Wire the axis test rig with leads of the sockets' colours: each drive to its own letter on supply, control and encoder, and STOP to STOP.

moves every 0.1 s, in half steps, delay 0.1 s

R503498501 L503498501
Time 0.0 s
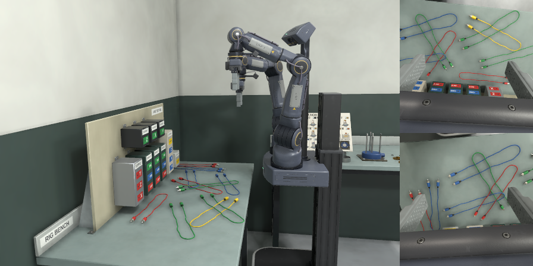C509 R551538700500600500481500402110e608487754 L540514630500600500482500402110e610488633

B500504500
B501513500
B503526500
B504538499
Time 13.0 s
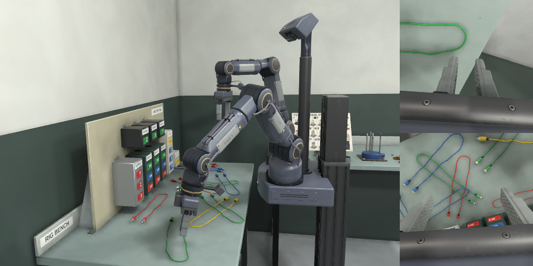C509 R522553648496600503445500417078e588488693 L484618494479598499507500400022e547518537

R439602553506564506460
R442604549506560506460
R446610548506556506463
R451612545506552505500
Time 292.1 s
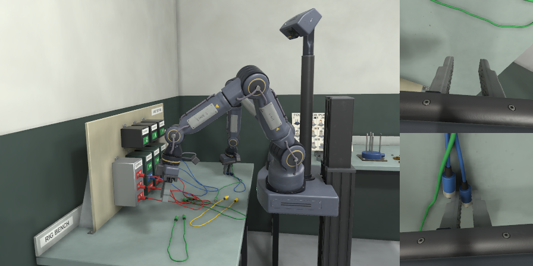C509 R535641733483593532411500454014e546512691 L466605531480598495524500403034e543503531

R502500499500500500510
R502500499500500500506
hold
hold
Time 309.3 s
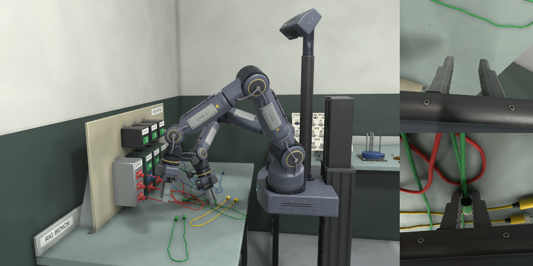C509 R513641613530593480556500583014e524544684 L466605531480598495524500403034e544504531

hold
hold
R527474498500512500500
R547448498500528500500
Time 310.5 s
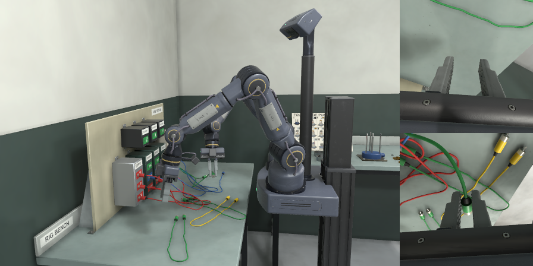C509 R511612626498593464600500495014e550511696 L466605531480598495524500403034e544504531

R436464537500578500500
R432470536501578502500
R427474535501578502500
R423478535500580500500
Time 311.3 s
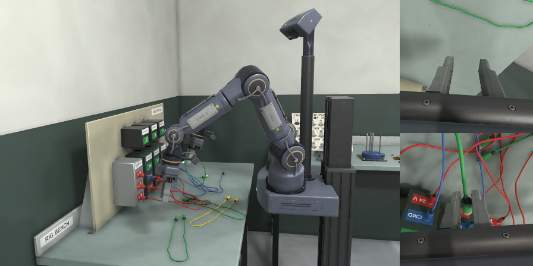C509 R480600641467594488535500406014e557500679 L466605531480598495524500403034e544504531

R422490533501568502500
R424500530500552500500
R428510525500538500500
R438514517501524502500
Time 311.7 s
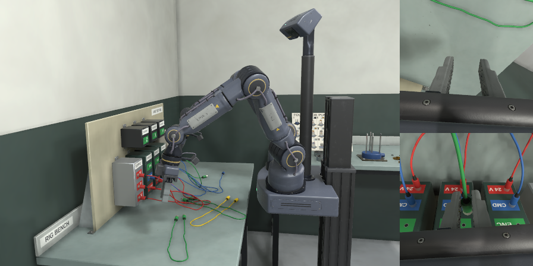C509 R461600648465594505486500401014e547506665 L466605531480598495524500403034e544504531

R466508511501512502500
R491502505
R503498501
hold
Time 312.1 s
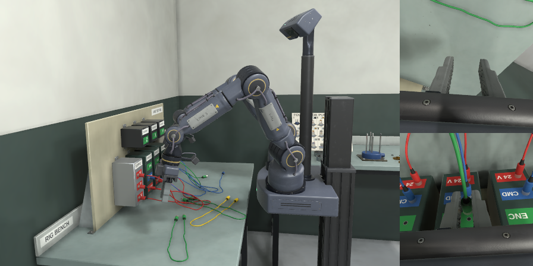C509 R456601649465593507481501402014e544509664 L466605531480598495524500403034e544504531

R501498502499500503500
R493502504501500516500
R485506507505500528500
R480504504505500524500
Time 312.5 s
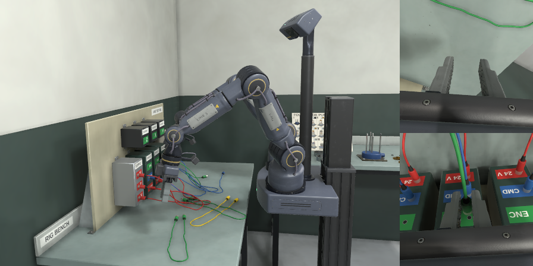C509 R454602650455589509481500402014e545508661 L466605531480598495524500403034e544504531

R480502504502500514500
R479500507500500508500
R479500507
R479498507
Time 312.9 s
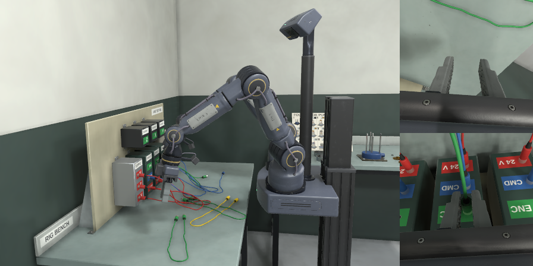C509 R450602650449586510481500402014e544509659 L466605531480598495524500403034e544504531

R475498508
R475498508
R485498507
R495496504
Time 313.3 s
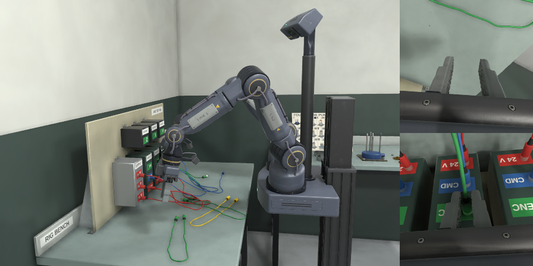C509 R448602650451586510481500402014e542511660 L466605531480598495524500403034e543504531

R503496503
R505496503
hold
hold
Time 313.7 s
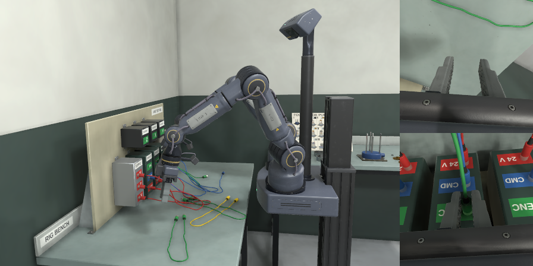C509 R448603650449586509481500402014e543510660 L466605531480598495524500403034e543504531

hold
hold
hold
hold
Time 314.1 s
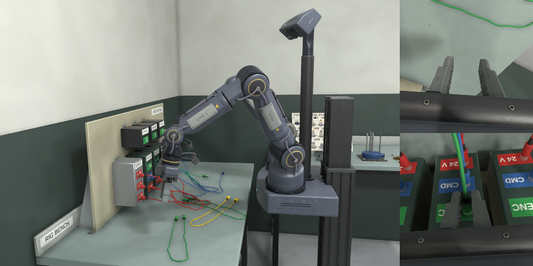C509 R448603650449586509481500402014e543510660 L466605531480598495524500403034e544504531

hold
hold
hold
R505496503500500500520 L503498497
R507492502 L506496492
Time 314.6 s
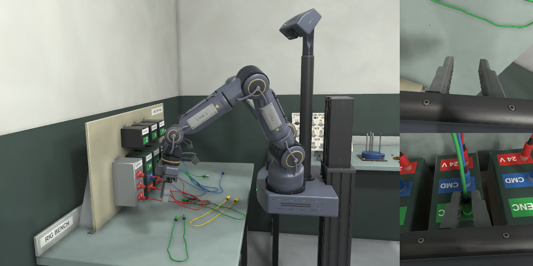C509 R448603650449586509481500402014e543510660 L466605531480598495524500403034e544504531

R520472498500504500500
R541448491499506498506
R568448475498510494500
R586468461497514490500e551462482
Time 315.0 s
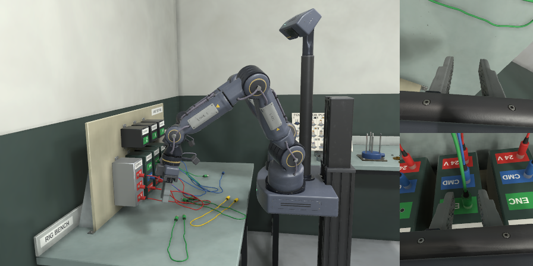C509 R454595649451586510478499402033e551503659 L467604529480598495524500403034e544503531

R592500446497518490500e542474468 L500500500
R594528439498520488500
R593546435498518488500
R589548435496518489500
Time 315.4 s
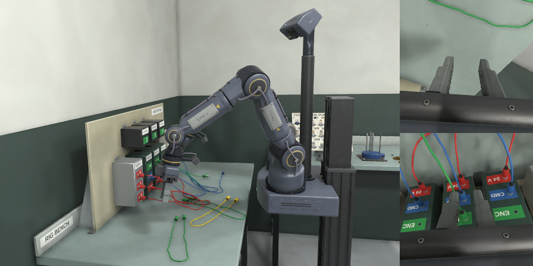C509 R474597637459590515466500406020e559499650 L466605529480598495524500403034e544504531

R582550435495520489500
R579556429494522487500
R573560425494524487500
R570562422492524488500
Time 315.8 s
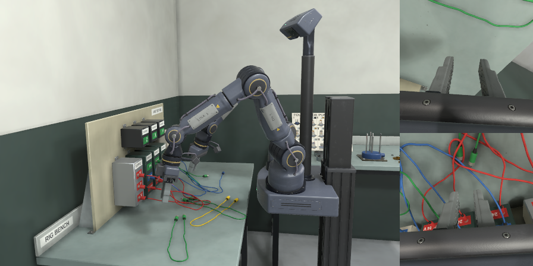C509 R491609622470594517452500413020e561502637 L466605529480598495524500403034e544504531

R564562422490526488500
R553560427490524488500
R542552434492520488500
R531540451493516492500
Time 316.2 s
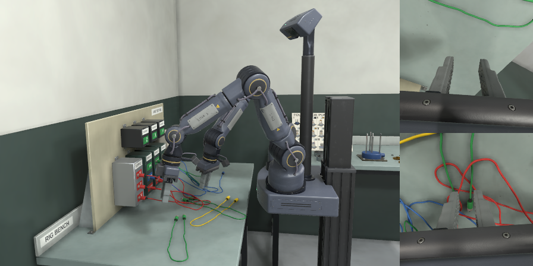C509 R502621607480597516438500422020e560507627 L466605529480598495524500403034e544504531

R517522474494510495500
hold
hold
hold
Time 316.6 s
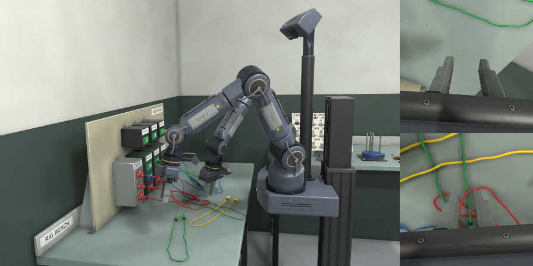C509 R506627600485598514431500427020e558512623 L466605529480598495524500403034e544504531

R498522507500492500500
R495548512501486502500
R495554512501488502500
R497544509500490500500
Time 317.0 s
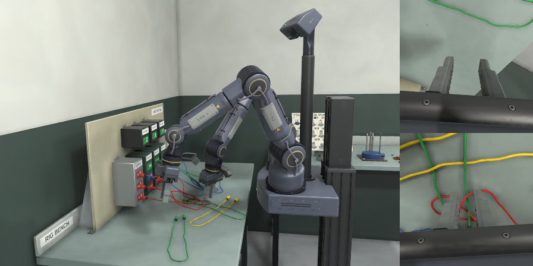C509 R505632601484598513435500424020e556514622 L466605529480598495524500403034e544504531

R496536508
R495530506
R499516504
hold
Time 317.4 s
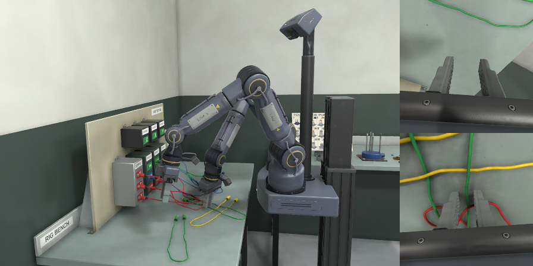C509 R504641602484598513439500421020e551520620 L466605529480598495524500403034e544504531

hold
R502498499500500500497
hold
hold
